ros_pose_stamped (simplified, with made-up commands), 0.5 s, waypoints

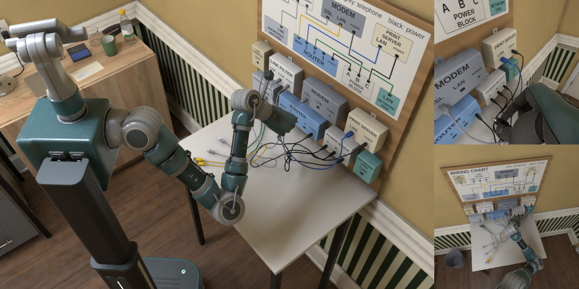R 294 -572 278, 57 -19 -80, -48 -87 -14, 0, tips 16 36 125, 16 57 126, 7 45 62, -10 43 56, -22 41 51. Base. Camera -626 -485 1248, 64 11 -76, 8 -99 -8
pose: {position: {x: 0.2940, y: -0.5716, z: 0.2780}, orientation: {x: 0.914, y: -0.255, z: 0.315, w: 0.014}}
gripper: {position: 0.0001}
thumb: {thumb_x: 0.0163, thumb_y: 0.0359, thumb_z: 0.1245}
index: {index_x: 0.0158, index_y: 0.0569, index_z: 0.1261}
middle: {middle_x: 0.0066, middle_y: 0.0451, middle_z: 0.0623}
ring: {ring_x: -0.0103, ring_y: 0.0425, ring_z: 0.0560}
little: {little_x: -0.0217, little_y: 0.0415, little_z: 0.0511}
base: {forward: 0.0000, left: 0.0000, turn_left: 0.000}

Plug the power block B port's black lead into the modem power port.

pose: {position: {x: 0.2884, y: -0.6304, z: 0.2768}, orientation: {x: 0.842, y: -0.421, z: 0.329, w: 0.076}}
gripper: {position: 0.0000}
thumb: {thumb_x: 0.0166, thumb_y: 0.0472, thumb_z: 0.1208}
index: {index_x: 0.0178, index_y: 0.0444, index_z: 0.1219}
middle: {middle_x: 0.0066, middle_y: 0.0452, middle_z: 0.0622}
ring: {ring_x: -0.0106, ring_y: 0.0429, ring_z: 0.0557}
little: {little_x: -0.0213, little_y: 0.0413, little_z: 0.0513}
